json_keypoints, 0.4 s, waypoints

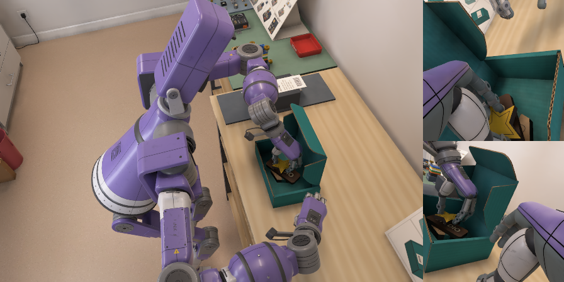R 407 -310 970, 5 45 -89, 65 66 37, 52, tips 15 13 125, 21 80 125, 4 80 125, -12 81 122. L 420 -119 924, 0 0 -100, -70 72 0, 33, tips 15 -10 124, 23 -57 126, 3 -58 127, -13 -50 122. Base. Camera 159 -756 1898, 3 64 -77, 98 -16 -10
{"right": {"points": [400.4, -364.3, 1076.6, 383.6, -333.8, 956.3, 430.2, -286.4, 983.1], "thumb": [15.0, 13.4, 124.6], "index": [20.6, 80.1, 125.2], "middle": [3.7, 80.1, 125.1], "ring": [-12.5, 81.5, 121.9]}, "left": {"points": [420.2, -119.1, 1043.6, 401.3, -99.9, 923.6, 438.3, -138.0, 923.5], "thumb": [15.1, -9.8, 124.1], "index": [22.6, -57.3, 125.8], "middle": [2.8, -58.4, 126.7], "ring": [-12.6, -49.7, 121.7]}, "base": [0.0, 0.0, 0.000]}

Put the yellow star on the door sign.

{"right": {"points": [400.1, -364.3, 1076.8, 383.4, -333.8, 956.6, 429.8, -286.5, 983.4], "thumb": [14.9, 14.0, 124.6], "index": [20.5, 79.4, 125.3], "middle": [3.7, 80.2, 125.0], "ring": [-12.5, 81.3, 121.9]}, "left": {"points": [420.4, -117.6, 1029.1, 407.0, -104.0, 909.1, 433.8, -131.6, 909.1], "thumb": [15.9, -29.1, 122.1], "index": [21.2, -50.5, 123.1], "middle": [3.8, -53.9, 124.2], "ring": [-13.1, -54.0, 122.6]}, "base": [0.0, -0.1, 0.000]}
